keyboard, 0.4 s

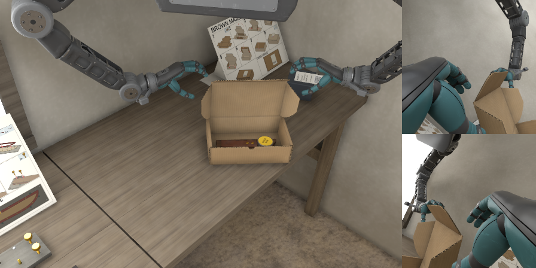R 337 724 1132, -83 56 4, -53 -80 29, 71, tips 15 3 124, 21 89 126, 4 90 126, -13 90 121. L -4 724 1106, 82 55 15, -50 82 -30, 71, tips 15 -4 125, 21 -89 125, 4 -89 125, -13 -90 121. Base. Camera 966, 1 65 76, 100 -1 0

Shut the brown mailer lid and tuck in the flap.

R> a13 f4 s3 k1 l2 z3 thumb 0 -2 0 index 0 2 0 middle 0 2 0 ring -1 3 0 L> d16 f3 w5 k2 q1 j2 z4 thumb 0 1 0 index 0 -2 0 middle 0 -2 0 ring 0 -2 0
